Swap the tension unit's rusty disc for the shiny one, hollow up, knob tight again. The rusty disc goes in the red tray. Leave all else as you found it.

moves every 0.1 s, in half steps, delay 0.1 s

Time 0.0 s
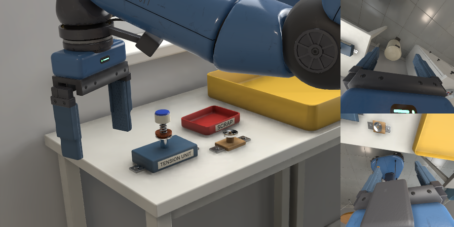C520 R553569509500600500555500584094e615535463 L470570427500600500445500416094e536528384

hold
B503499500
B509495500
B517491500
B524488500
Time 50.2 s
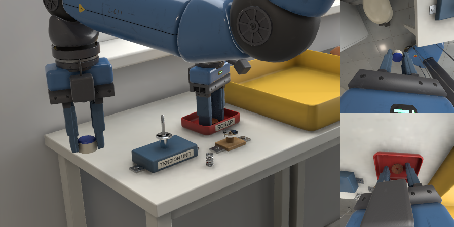C520 R516611540500600500555500584045e576520498 L462583452500600500597500525028e526526403

R500460497
R504452485
R509454468
R516468442
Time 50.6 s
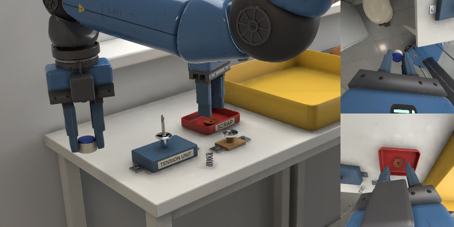C520 R516602538500600500555500584045e579523495 L462583452500600500597500525028e526526403

R524488419
R525498408
R523502412
R518512431
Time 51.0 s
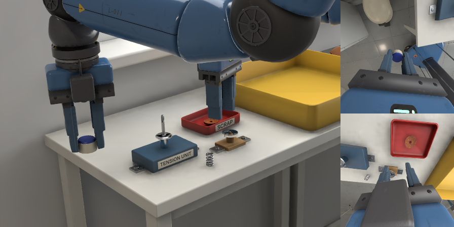C520 R520599521500600500555500584045e589530485 L462583452500600500597500525028e526526403

R514522452
R506530475
R504532492
R502520499
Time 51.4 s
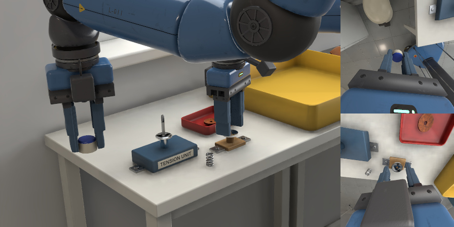C520 R523605512500600500555500584045e595532479 L462583452500600500597500525028e526526403

R500506500
hold
hold
R500498500500500500460
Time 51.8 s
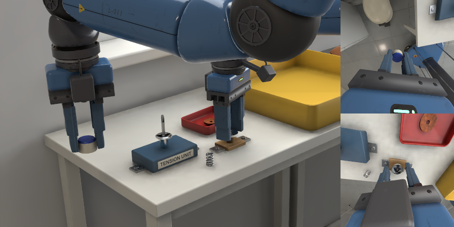C520 R523606512500600500555500584045e595532479 L462583452500600500597500525028e526526403

R500500500500500500460
R500500500500500500460
hold
R500498500500500500463
hold
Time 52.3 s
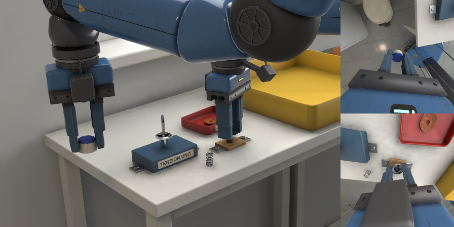C520 R523606512500600500555500584031e594532479 L462583452500600500597500525028e526526403

R500496500
R500482500
R502462499
R499442498
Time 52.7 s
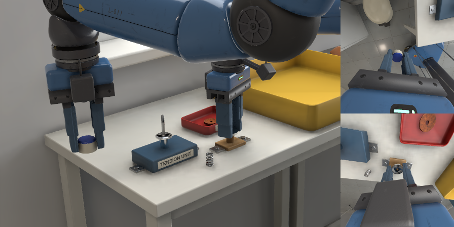C520 R523606512500600500555500584030e595532479 L462583452500600500597500525028e526526403

R493428498
R478428491
R459438483
R433460475
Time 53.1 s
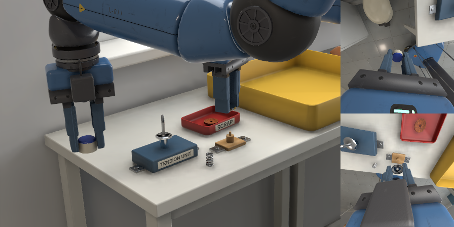C520 R521590511500600500555500584030e594532479 L462583452500600500597500525028e526526403

R416480469
R409492466
R412498467
R425500471
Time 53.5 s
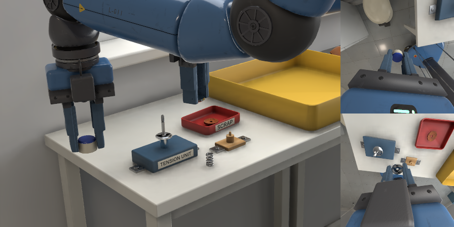C520 R504585505500600500555500584030e580527481 L462583452500600500597500525028e526526403

R445502477
R465510484
R482516493
R493512498
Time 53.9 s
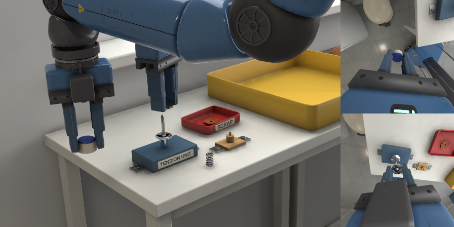C520 R491585500500600500555500584030e568521481 L462583452500600500597500525028e526526403

hold
hold
hold
R500502500
R500504500
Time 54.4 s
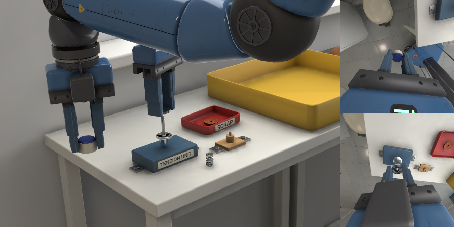C520 R490587499500600500555500584030e567520481 L462583452500600500597500525028e526526403

R501512502
R503522500
R502534499
R500540500
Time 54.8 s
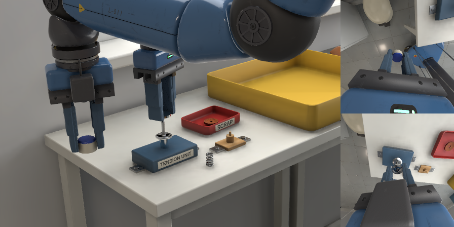C520 R490590499500600500555500584030e567520481 L462583452500600500597500525028e526526403

R500536500
R500526500
R500514500
hold
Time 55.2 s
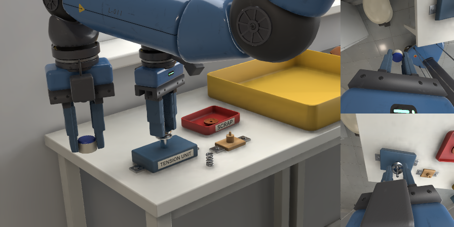C520 R490598499500600500555500584030e565518482 L462583452500600500597500525028e526526403

hold
R502500499500500500514
hold
hold
hold
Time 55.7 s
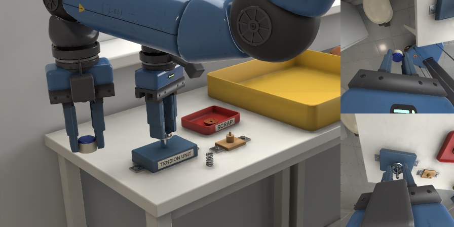C520 R490599499500600500555500584033e565518482 L462583452500600500597500525028e526526403

R500496500
R500478500
R500458500
R506442498
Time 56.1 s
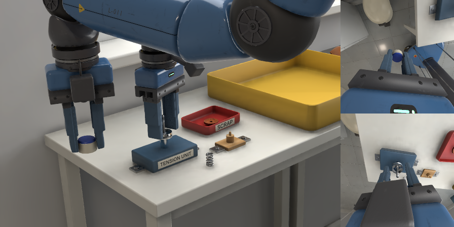C520 R490597499500600500555500584044e566519481 L462583452500600500597500525028e526526403

R515438494
R538462484
R561488474
R577516466
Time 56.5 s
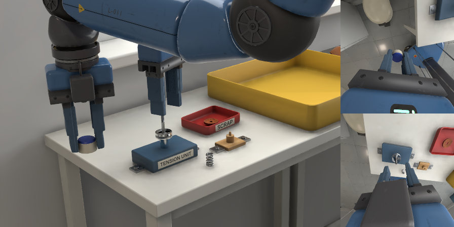C520 R494586498499600500555500584044e572523480 L462583452500600500597500525028e526526403

R579536465
R561556474
R535568486
R515562494
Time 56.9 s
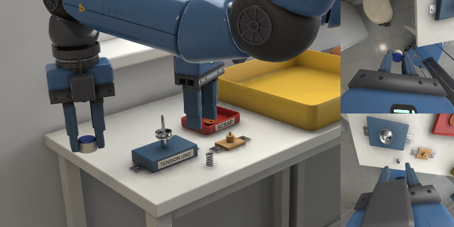C520 R508591492500600500555500584044e588531475 L462583452500600500597500525028e526526403

R503546498
R500524500
R500506500
hold
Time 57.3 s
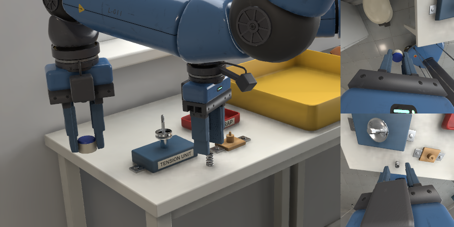C520 R511603490500600500555500584044e589531475 L462583452500600500597500525028e526526403

hold
hold
hold
R500514500
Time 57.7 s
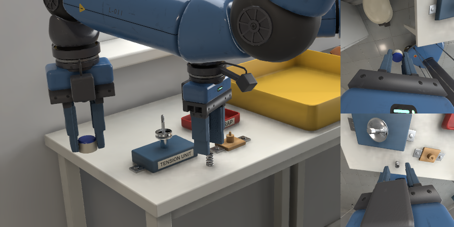C520 R511603490500600500555500584044e589531475 L462583452500600500597500525028e526526403

R500528500
R500530500
R500524500
R502514499
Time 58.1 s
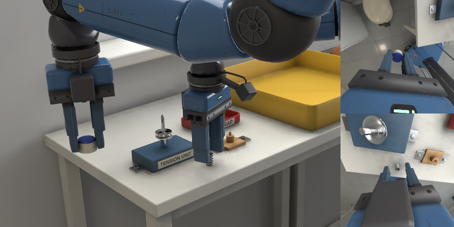C520 R511608490500600500555500584044e587530475 L462583452500600500597500525028e526526403

hold
hold
R500500500
hold
R500500500500500500460
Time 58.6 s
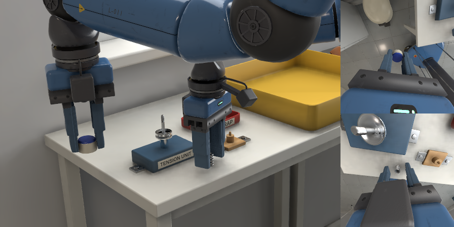C520 R511610490500600500555500584044e587530475 L462583452500600500597500525028e526526403

R500500500500500500460
R500500500500500500460
hold
R500498500500500500468
hold
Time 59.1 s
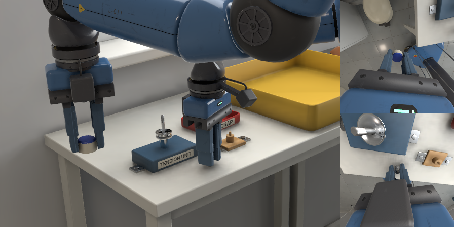C520 R511610490500600500555500584014e587530475 L462583452500600500597500525028e526526403

hold
hold
R502496499
R502480499
R500460500
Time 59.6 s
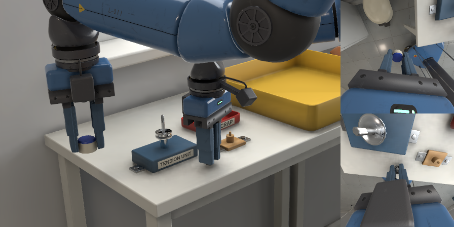C520 R511609490500600500555500584013e587530475 L462583452500600500597500525028e526526403

R498434501
R498414501
R486408505
R471416512
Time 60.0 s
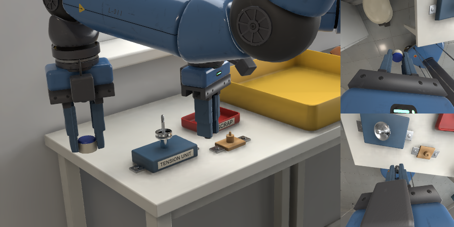C520 R511594490499600500555500584013e589531475 L462583452500600500597500525028e526526403

R447442523
R426468531
R426488531
R438498527
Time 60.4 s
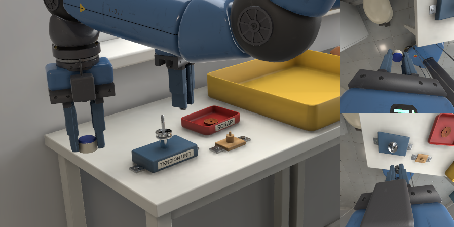C520 R498583496500600500555500584013e578526478 L462583452500600500597500525028e526526403

R462510519
R480518510
R494514502
hold
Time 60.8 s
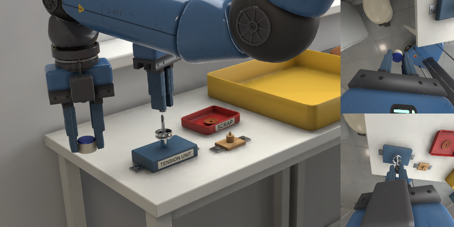C520 R490585499500600500555500584013e568520481 L462583452500600500597500525028e526526403

hold
hold
R500502500
R500504500
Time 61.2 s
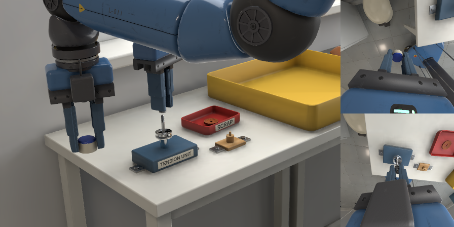C520 R490586499500600500555500584013e568520481 L462583452500600500597500525028e526526403

R500510500
R500520500
R502530499
R500538500
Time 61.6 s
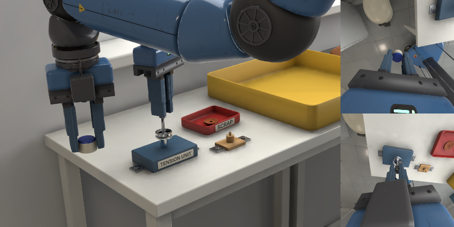C520 R490589499500600500555500584013e567520481 L462583452500600500597500525028e526526403

R500534500
R500524500
hold
R502502499
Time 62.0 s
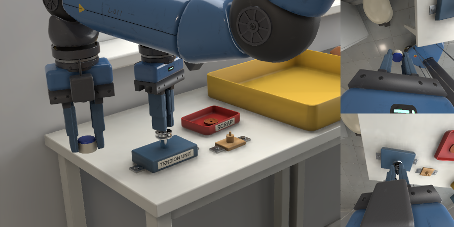C520 R490596499500600500555500584013e566519481 L462583452500600500597500525028e526526403

hold
hold
R500498500500500500531
hold
hold
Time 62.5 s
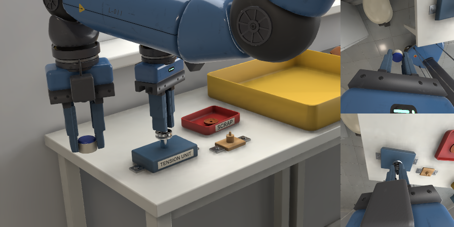C520 R490596499500600500555500584013e566519481 L462583452500600500597500525028e526526403

hold
hold
hold
R500496500 L502500503
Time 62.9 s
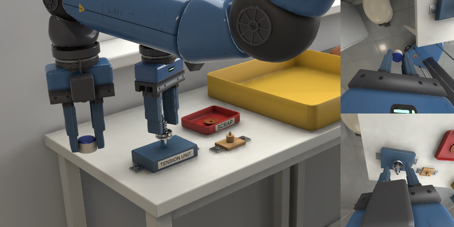C520 R490596499500600500555500584044e566519481 L462583452500600500597500525028e526526403

R500478500 L511500517
R502460503 L520500533
R512452513 L533498553
R526452528 L542500571
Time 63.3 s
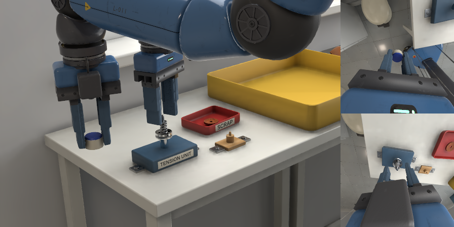C520 R490591499500600500555500584044e567520481 L464583455500600500597500525028e526526405

R544466552 L550500582
R560482572 L553500586
R569488584 L552500588
R570490585 L552500588
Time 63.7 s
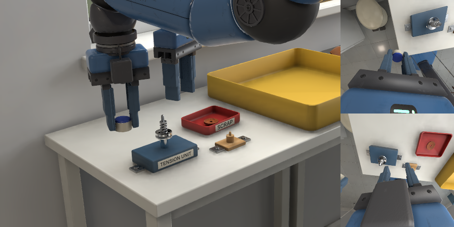C520 R501583512500600500555500584044e575524484 L476583475500600499597500525028e528523413

R570490585 L553500586
R570488582 L549500581
R565488579 L539500568
R558490569 L530502550
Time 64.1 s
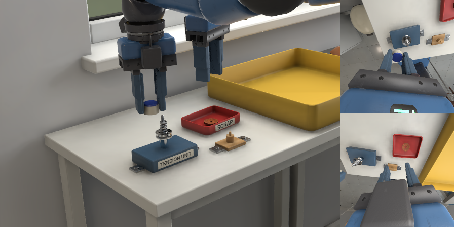C520 R516581531500600500555500584044e584527489 L487584493500600499597500525028e529517425

R546492553 L520512533
R529494535 L511518517
R513496518 L504514505
R504498505
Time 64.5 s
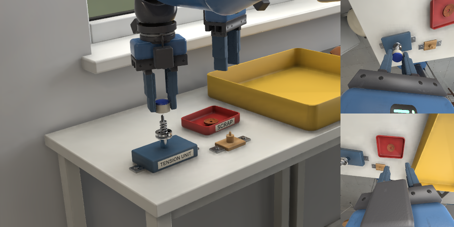C520 R525579541500600500555500584044e588528492 L490586499500600499597500525028e529513431

hold
hold
L500500500
L500502500
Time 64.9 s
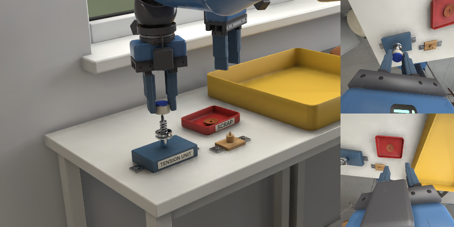C520 R525579542500600500555500584044e588528492 L490587499500600500597500525028e529513431

L500508500
L500512500
L500514500
L500514500500508500500
